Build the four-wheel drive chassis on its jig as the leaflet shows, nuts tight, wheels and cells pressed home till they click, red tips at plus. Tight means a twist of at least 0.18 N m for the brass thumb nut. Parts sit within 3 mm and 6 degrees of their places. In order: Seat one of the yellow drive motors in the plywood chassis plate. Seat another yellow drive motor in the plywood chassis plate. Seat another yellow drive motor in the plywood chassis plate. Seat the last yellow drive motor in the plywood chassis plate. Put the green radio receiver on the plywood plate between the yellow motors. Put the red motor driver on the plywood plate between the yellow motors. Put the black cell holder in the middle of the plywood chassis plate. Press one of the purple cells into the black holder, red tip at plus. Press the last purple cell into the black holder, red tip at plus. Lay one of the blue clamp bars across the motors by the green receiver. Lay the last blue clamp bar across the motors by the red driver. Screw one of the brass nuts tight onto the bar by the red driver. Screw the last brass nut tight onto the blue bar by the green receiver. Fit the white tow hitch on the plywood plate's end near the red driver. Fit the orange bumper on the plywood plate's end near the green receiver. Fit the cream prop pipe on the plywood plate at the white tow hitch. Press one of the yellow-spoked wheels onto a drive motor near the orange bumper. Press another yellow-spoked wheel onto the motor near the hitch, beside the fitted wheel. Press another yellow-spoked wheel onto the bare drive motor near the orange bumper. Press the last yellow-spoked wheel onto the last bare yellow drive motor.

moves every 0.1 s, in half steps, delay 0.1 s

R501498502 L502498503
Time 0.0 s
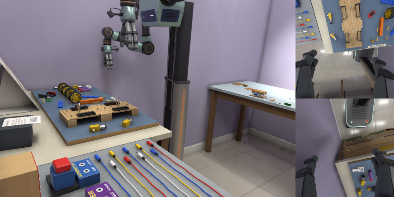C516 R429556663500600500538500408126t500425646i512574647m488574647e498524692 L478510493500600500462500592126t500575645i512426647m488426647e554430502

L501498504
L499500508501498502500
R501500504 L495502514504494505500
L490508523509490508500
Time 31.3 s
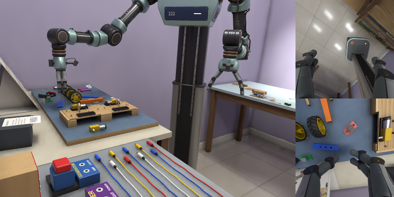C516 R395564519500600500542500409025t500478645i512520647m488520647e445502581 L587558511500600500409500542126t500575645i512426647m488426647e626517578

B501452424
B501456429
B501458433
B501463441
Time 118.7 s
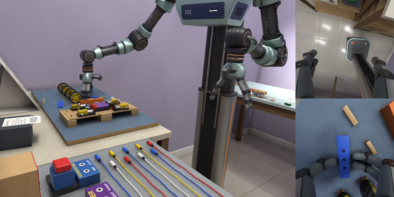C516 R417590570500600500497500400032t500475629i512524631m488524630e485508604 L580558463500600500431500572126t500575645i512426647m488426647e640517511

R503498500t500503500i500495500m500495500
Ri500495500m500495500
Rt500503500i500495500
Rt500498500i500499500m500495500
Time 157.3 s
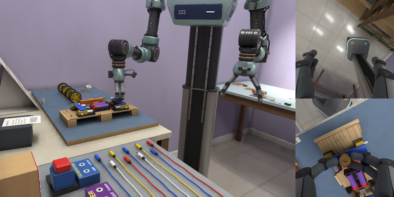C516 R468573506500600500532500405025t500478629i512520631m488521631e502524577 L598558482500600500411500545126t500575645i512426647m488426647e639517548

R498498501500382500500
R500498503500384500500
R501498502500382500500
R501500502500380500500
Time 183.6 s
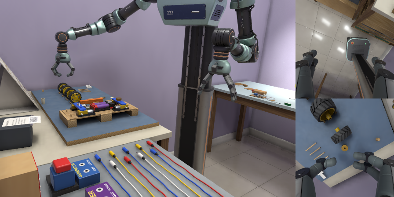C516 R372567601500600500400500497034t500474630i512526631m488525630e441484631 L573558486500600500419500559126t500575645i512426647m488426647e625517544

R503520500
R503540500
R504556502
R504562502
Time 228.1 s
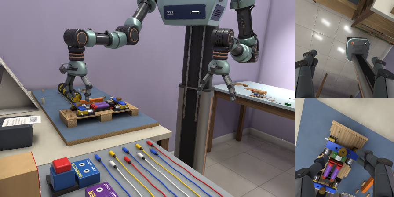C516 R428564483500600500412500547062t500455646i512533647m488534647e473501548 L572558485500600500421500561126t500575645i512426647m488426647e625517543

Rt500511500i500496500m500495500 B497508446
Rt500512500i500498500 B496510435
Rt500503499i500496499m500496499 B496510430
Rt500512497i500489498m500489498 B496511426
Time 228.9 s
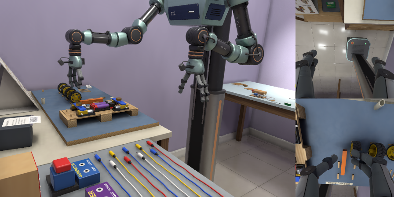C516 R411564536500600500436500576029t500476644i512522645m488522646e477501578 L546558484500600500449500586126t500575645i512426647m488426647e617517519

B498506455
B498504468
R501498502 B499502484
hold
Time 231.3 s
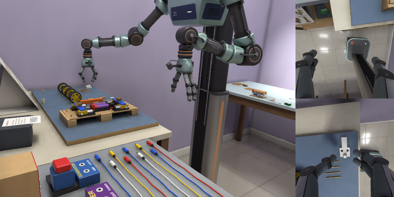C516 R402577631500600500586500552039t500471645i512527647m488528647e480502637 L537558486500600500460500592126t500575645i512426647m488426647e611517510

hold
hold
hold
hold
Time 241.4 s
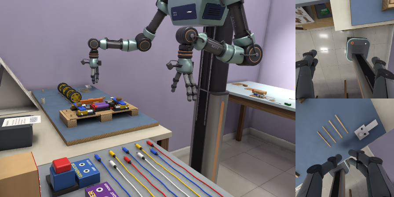C516 R416574615500600500496500600013t500485645i512516647m488515647e492512637 L537558486500600500460500592126t500575645i512426647m488426647e611517510

Rt500504500i500495500m500494500
R503498500500500500500t500505500i500494500m500494500
Rt500495500i500502500m500503500
R503498500t500486500i500512500m500513500
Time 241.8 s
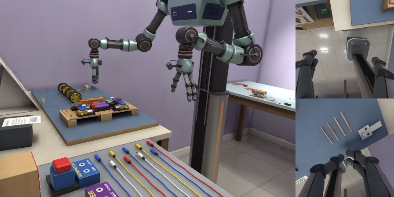C516 R416574615500600500491500600001t500491645i512510647m488509647e493512637 L537558486500600500460500592126t500575645i512426647m488426647e611517510

Rt500480500i500519500m500520500
Ri500515500
hold
hold
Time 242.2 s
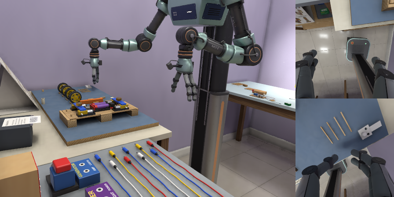C516 R417574615500600500491500600034t500474646i512525647m488525647e493512637 L537558486500600500460500592126t500575645i512426647m488426647e611517510

hold
hold
R496498505500478500500
R490500513500452500500
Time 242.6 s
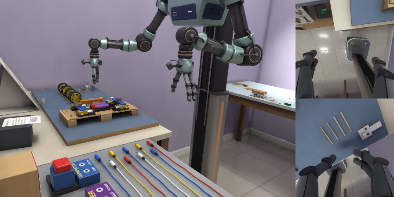C516 R416574615500600500490500599040t500471645i512528647m488528647e493512637 L537558486500600500460500592126t500575645i512426647m488426647e611517510

R484500519500430500500
R480502523498414501500
R478502524498406501500
R479502526500406500500
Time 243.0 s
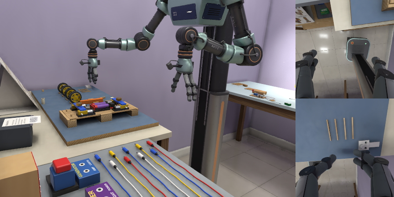C516 R412575619500600500440500580040t500471645i512528647m488528647e490510637 L537558486500600500460500592126t500575645i512426647m488426647e611517510

R481502524500408500500
R480502523500408500500
R480502523498406501500
R480502523500404503500
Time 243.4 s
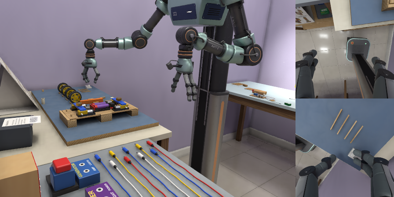C516 R407576624501600500403501525040t500471645i512528647m488528647e486507637 L537558486500600500460500592126t500575645i512426647m488426647e611517510

R481502524501406502500
R480500523501410502500
R484502519500426500500
R488504514500446500500
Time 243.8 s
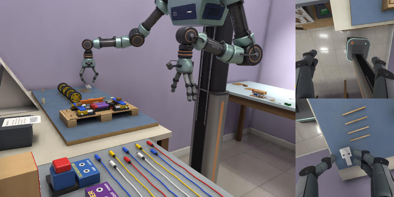C516 R403577629500600500408500460040t500471645i512528647m488528647e481504637 L537557486500600500460500592126t500575645i512426647m488426647e611517510

R495502506500472500500
R501498502500490500500
hold
hold
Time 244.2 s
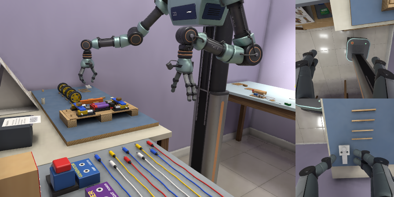C516 R401578630500600500417500444040t500471645i512528647m488528647e479502636 L537558486500600500460500592126t500575645i512426647m488426647e611517510

hold
hold
R503520500501500502500
R504538499
R504540499
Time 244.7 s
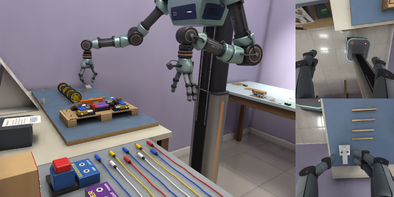C516 R401579630500600500417500444040t500471645i512528647m488528647e479503636 L537557486500600500460500592126t500575645i512426647m488426647e611517510

R500528500
R502516499
hold
hold
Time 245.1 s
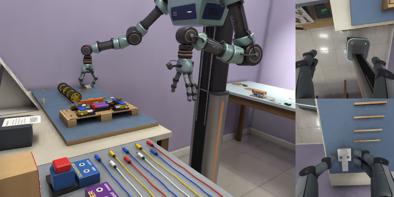C516 R401586630500600500417500444039t500471645i512527647m488528647e477502633 L537558486500600500460500592126t500575645i512426647m488426647e611517510

Rt500504500i500496500m500496500
Rt500505500i500495500m500495500
Rt500505500i500495500m500495500
Rt500505500i500495500m500494500
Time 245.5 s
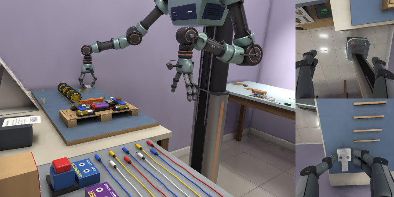C516 R401586630499600500417499444035t500474645i512526647m488526647e477502633 L537558486500600500460500592126t500575645i512426647m488426647e611517510

Rt500505500i500495500m500494500
Rt500505500i500494500m500494500
Rt500501499i500498499m500498499
Rt500504498i500496498m500495498
hold
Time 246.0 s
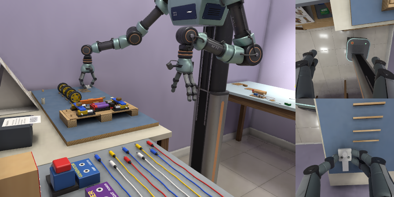C516 R401586630499600500417499444029t500478646i512524647m488523647e477502633 L537558486500600500460500592126t500575645i512426647m488426647e611517510

R506498501i500496499
R506494501
R504484502m500496499
R504474499500504500500
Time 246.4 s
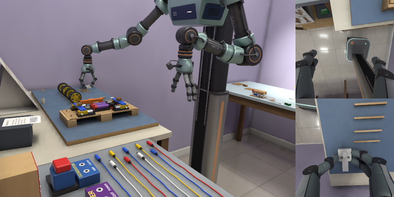C516 R402586630500600500417500444028t500478645i512523646m488523647e478502633 L537558486500600500460500592126t500575645i512426647m488426647e611517510

R521468484500522500500
R540464467500542500500
R557464452500562500500
R567464442500578500500
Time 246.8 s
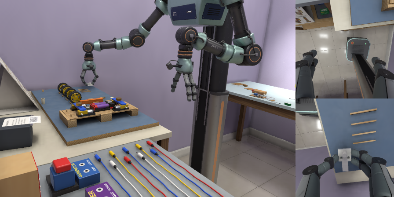C516 R405580627500600500410500457028t500478645i512523646m488523647e483506637 L537558486500600500460500592126t500575645i512426647m488426647e611517510

R572466439499584498500
R572466439499584498500
R572466439500586500500
R567468442500582500500
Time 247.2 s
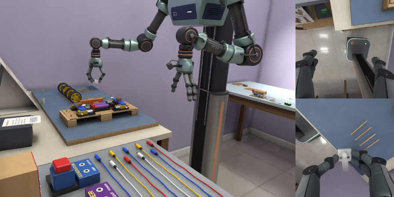C516 R420573615500600500401500514028t500478645i512523646m488523647e496513639 L537557486500600500460500592126t500575645i512426647m488426647e611517510

R554474455499566498500
R542480466499548498500
R522490483500526500500
R508496494500510500500
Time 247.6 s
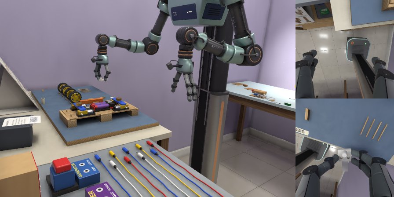C516 R431567605500600500419500559028t500478645i512523646m488523647e504517636 L537558486500600500460500592126t500575645i512426647m488426647e611517510

hold
hold
B500500501
B500502508
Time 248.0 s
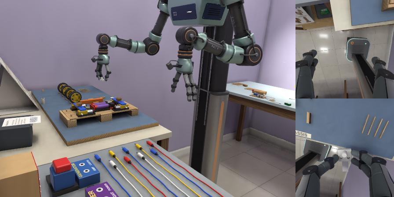C516 R432567604500600500422500562028t500478645i512523646m488523647e504517636 L537558486500600500460500592126t500575645i512426647m488426647e611517510

B499506520
B497510534
R505496496 B496514548
B495517560
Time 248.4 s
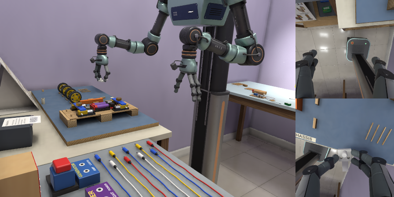C516 R431567596500600500418500558028t500478645i512523646m488523647e502517631 L542557483500600500455501589126t500575645i512426647m488426647e615517511

B495519568
B494520574
B494520576
B493520574
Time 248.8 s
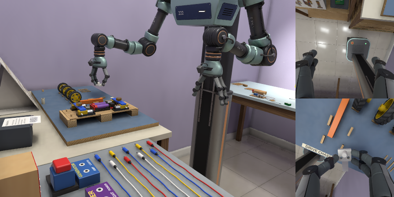C516 R435567562500600500409500541028t500478645i512523646m488523647e497517611 L565558473500600500439500579126t500575645i512426647m488426647e631517514

B494520571
B495518564
B496514554
B497511541
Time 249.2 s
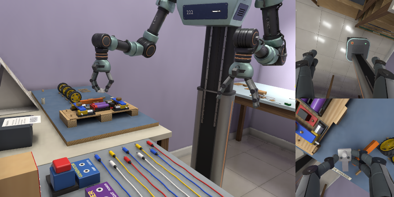C516 R445567528500600500402500521028t500478645i512523646m488523647e496517588 L591558468500600500424500565126t500575645i512426647m488426647e647517522

B498507527
B499503512
hold
hold
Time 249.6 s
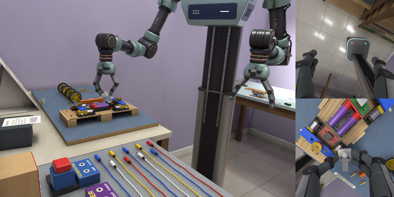C516 R452567514500600501401499513028t500478645i512523646m488523647e497517579 L603558467500600500418500558126t500575645i512426647m488426647e653517526

hold
hold
hold
hold
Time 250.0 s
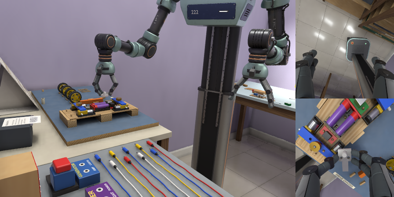C516 R451567515500600500401500513028t500478645i512523646m488523647e497517579 L602558467500600500419500558126t500575645i512426647m488426647e653517526

hold
hold
R514482499500514500500
R533470498500530500500
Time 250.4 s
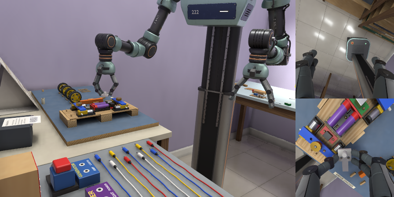C516 R451567515500600500401500513028t500478645i512523646m488523647e497517579 L602558467500600500419500558126t500575645i512426647m488426647e653517526

R560476493500554500500
R583492490500576500500
R592500489500584500500
R586506491500580500500
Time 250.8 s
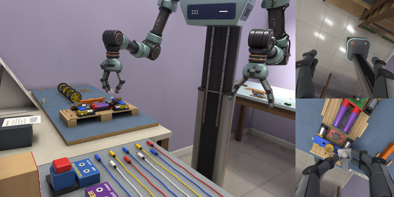C516 R462563513500600500413500549028t500478645i512523646m488523647e505520579 L602558467500600500419500558126t500575645i512426647m488426647e653517526

R565524494500562500500
R539542496500540500500
R517548500500518500500
R506544501
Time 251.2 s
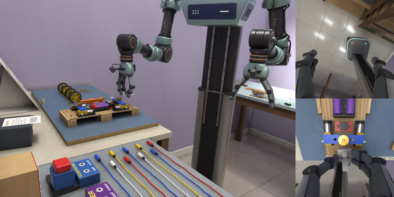C516 R476568512500600500442500582028t500478645i512523646m488523647e520523577 L602558467500600500419500558126t500575645i512426647m488426647e653517526

R500526503
hold
hold
hold
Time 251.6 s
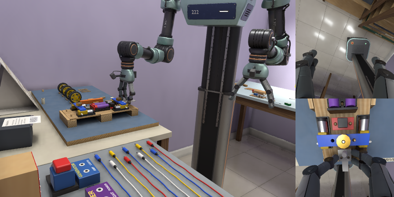C516 R477574512500600500444500583028t500478645i512523646m488523647e522524577 L602558467500600500419500558126t500575645i512426647m488426647e653517526

R500504500499500498500
R500510500
R500512500
R501510502
R501506502
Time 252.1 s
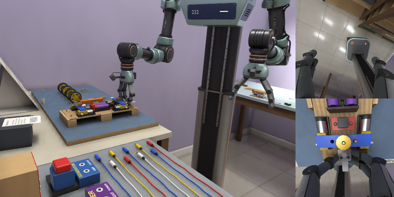C516 R477576511501600500444500583028t500478645i512523646m488523647e521524577 L602558467500600500419500558126t500575645i512426647m488426647e653517526

hold
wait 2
Rt500502500i500498500m500498500
Rt500499500i500499500m500499500
Rt500499500i500502500m500502500
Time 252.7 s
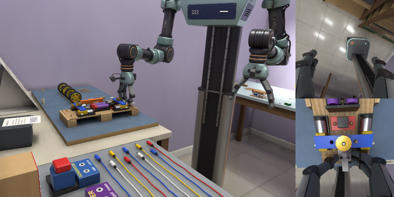C516 R477577511501600500444501583029t500477645i512523647m488523647e521524577 L602558467500600500419500558126t500575645i512426647m488426647e653517526

Rt500497500i500503500m500503500
Ri500504500m500504500
Rt500497500i500502500m500502500
Rm500501500
